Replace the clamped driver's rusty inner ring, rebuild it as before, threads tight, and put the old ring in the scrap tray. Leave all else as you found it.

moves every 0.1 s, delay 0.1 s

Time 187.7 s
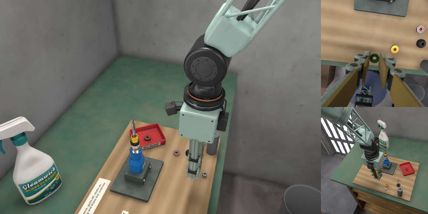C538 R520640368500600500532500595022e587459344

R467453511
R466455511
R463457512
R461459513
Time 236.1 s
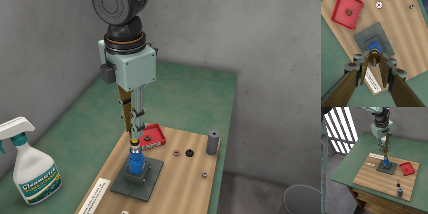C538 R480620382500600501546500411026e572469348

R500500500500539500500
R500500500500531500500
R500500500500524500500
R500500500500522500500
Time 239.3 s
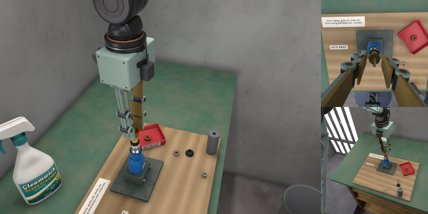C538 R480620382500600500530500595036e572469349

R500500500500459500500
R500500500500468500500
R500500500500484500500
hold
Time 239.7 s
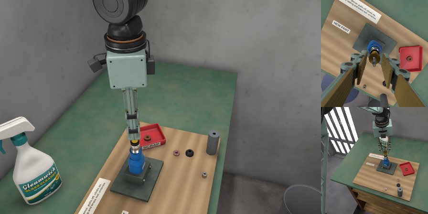C538 R480620382500600500486501599036e572469349

R500500500500500500500
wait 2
R500500500500501500486
R500500500500503500500
R500500500500511500500
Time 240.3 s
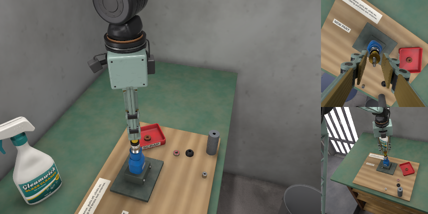C538 R480620382500600500488501599031e572469349

R500500500500520500500
R500500500500525500500
R500500500500527500500
R500500500500527500500
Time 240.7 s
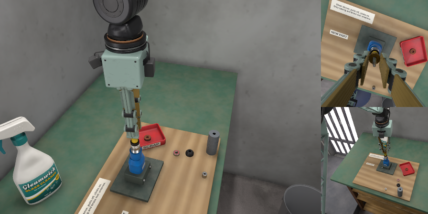C538 R480620382500600499521501598025e572469349

R500500500500526500500
R500500500500526500500
R500500500500525500500
R500500500500519500500
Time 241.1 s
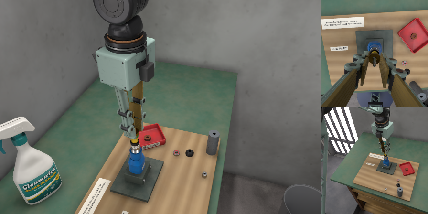C538 R480620382500600500555500583026e572469349

R500500500500513500500
R500500500500498500500
hold
R500500500500496500500
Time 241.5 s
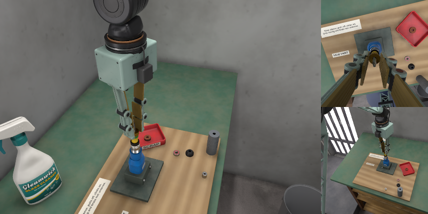C538 R480620382500600500559500581026e572469349

hold
hold
R500500500500505500500
R500500500500511500500
R500500500500514500500
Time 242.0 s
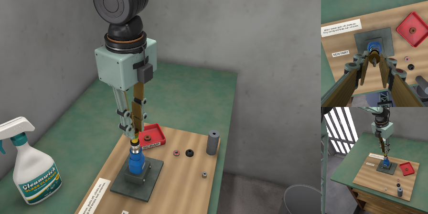C538 R480620382500600500564500577026e572469348

R500500500500514500500
R500500500500509500500
hold
hold
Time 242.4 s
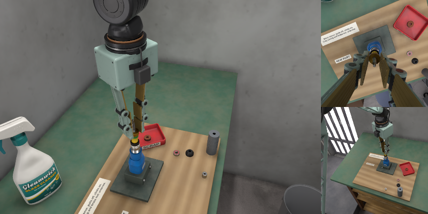C538 R480620382500600500573500568026e572469348

R500500500500501500507
hold
hold
R500500500500500500504
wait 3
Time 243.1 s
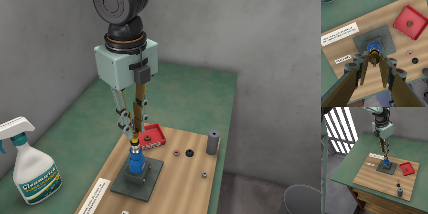C538 R480620382500600500573500568026e572469348

hold
hold
R500500500500506500500
R500500500500511500500
R500500500500514500500
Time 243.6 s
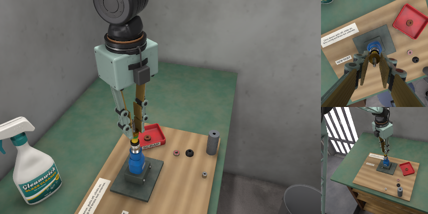C538 R480620382500600500578500563026e572469348

R500500500500514500500
R500500500500511500500
R500500500500507500500
R500500500500505500500
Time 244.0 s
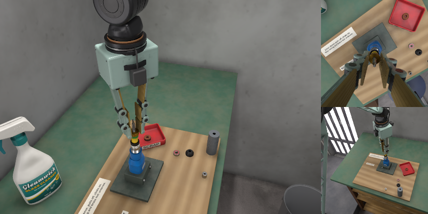C538 R480620382500600500587500550025e572469348

R500500500500504500500
R500500500500504500500
R500500500500505500500
R500500500500509500500
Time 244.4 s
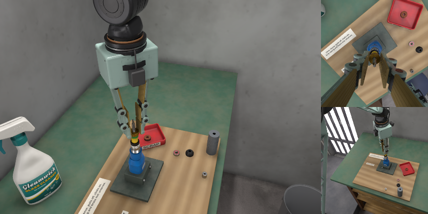C538 R480620382500600500589500545025e572469348

R500500500500512500500
R500500500500511500500
R500500500500508500500
R500500500500506500500
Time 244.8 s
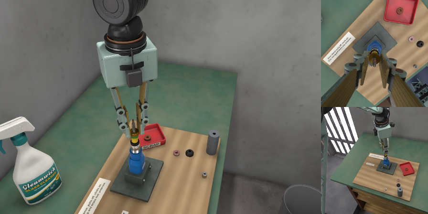C538 R480620382500600500594500533025e572469348

R500500500500506500500
R500500500500506500500
R500500500500506500500
R500500500500500500500
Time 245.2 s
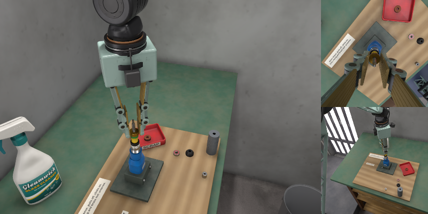C538 R480620382500600500596500527026e572469348

hold
hold
hold
hold
R500500500500505500500
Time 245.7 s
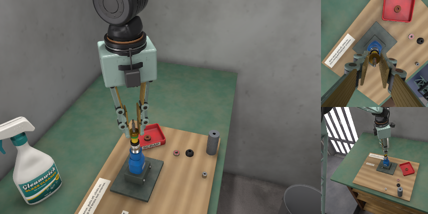C538 R480620382500600500596500528025e572469348

R500500500500510500500
R500500500500509500500
hold
hold
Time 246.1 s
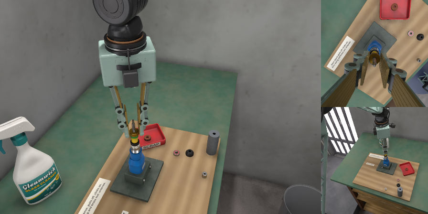C538 R480620382500600500598500520026e572469348

R500500500500501500506
hold
R500500500500501500492
hold
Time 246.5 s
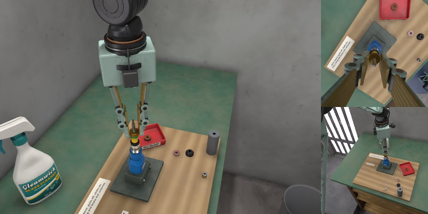C538 R480620382500600500598500520026e572469348

hold
hold
R500500500500501500504
hold
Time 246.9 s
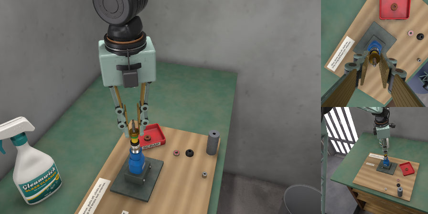C538 R480620382500600500598500519025e572469348

hold
hold
hold
R500500500500506500500
R500500500500511500500
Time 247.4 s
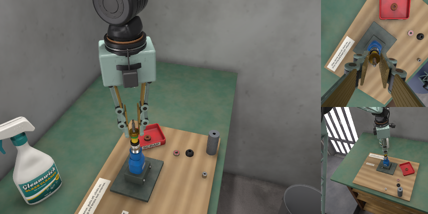C538 R480620382500600500599500514026e572469348

R500500500500514500500
R500500500500515500500
R500500500500515500500
R500500500500514500500
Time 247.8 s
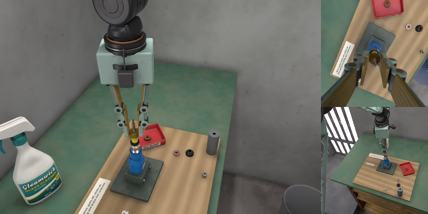C538 R480620382500600500600500496026e572469348

R500500500500514500500
R500500500500514500500
R500500500500514500500
R500500500500514500500
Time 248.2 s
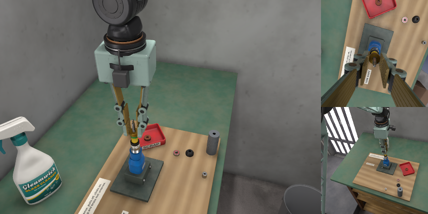C538 R480620382500600500597500477025e572469348

R500500500500515500500
R500500500500514500500
R500500500500510500500
hold
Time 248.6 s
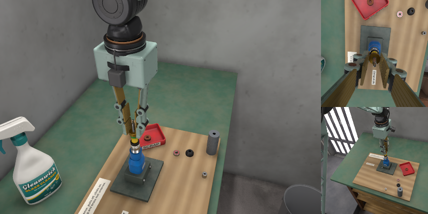C538 R480620382500600500592500461026e572469348

hold
R500500500500501500490
hold
hold
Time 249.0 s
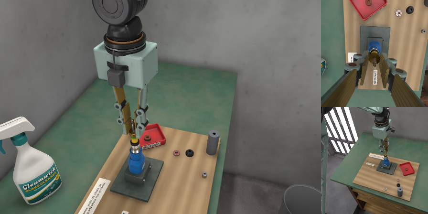C538 R480620382500600500592500460026e572469348

R500500500500505500500
R500500500500509500500
R500500500500512500500
R500500500500512500500
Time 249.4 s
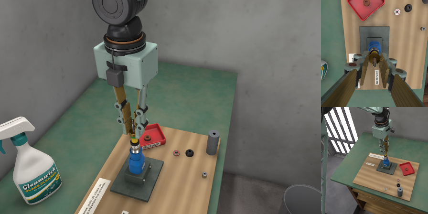C538 R480620382500600500588500452026e572469348

R500500500500512500500
R500500500500511500500
R500500500500508500500
hold
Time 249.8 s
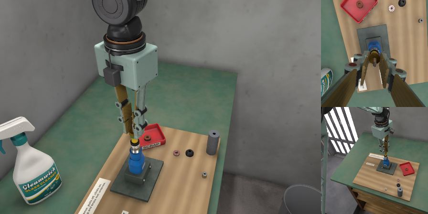C538 R480620382500600500580500440025e572469348

hold
R501499500500504500500
R501499500500509500500
R500499500500511500500
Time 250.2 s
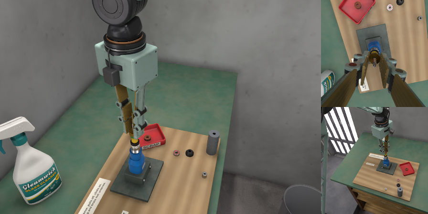C538 R480620382500600500576500435025e572469348

R500500500500511500500
R500500500500508500500
hold
hold
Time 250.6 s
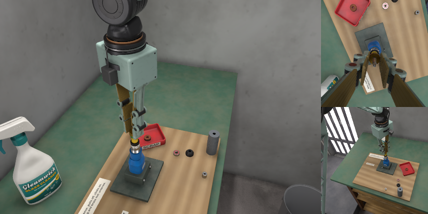C538 R480620382500600500570500429025e572469348

R500500500500502500523
hold
hold
hold
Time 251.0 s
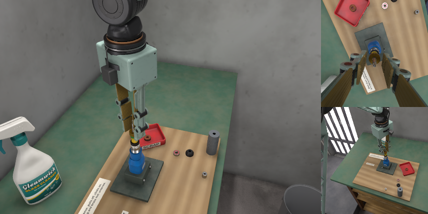C538 R480620382500600500569500428048e572469348

R501499501
R506494506
R513488512500498500500
R521483519500488500500
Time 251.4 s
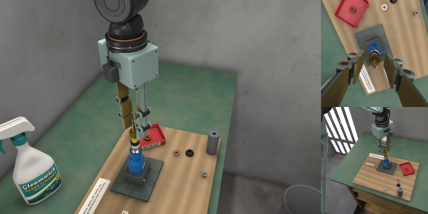C538 R484617385500600500571500430048e574467349

R527483524500476500493
R531488527500469500500
R532494527500466499500
R532505525500464499500
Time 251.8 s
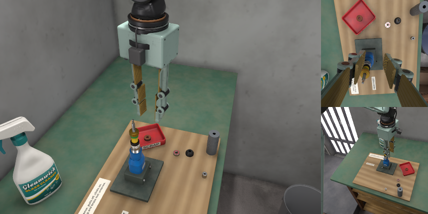C538 R495612395499600500593501462041e585462352

R530515524501464499500
R527526520501464499500
R522534515501463499500
R517539512501462499500
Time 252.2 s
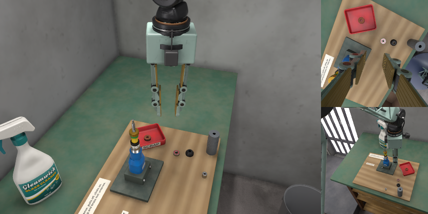C538 R507624404499600499598501522041e587463358

R513541508501462499500
R510543505501463499500
R507544505501463500500
R506544504501463500500
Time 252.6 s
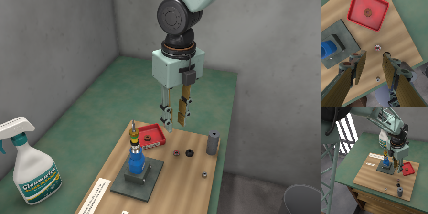C538 R511640406500600499576501565041e580469365

R504544503501463500500
R503544501501467500500
R502543500501472500500
R501535500501483501500
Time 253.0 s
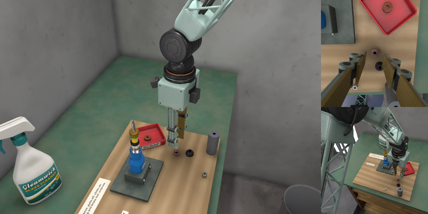C538 R512659407501600499537500593041e570478371

R500526500
R501513500
R500505500500500500500
R500500500500500500500
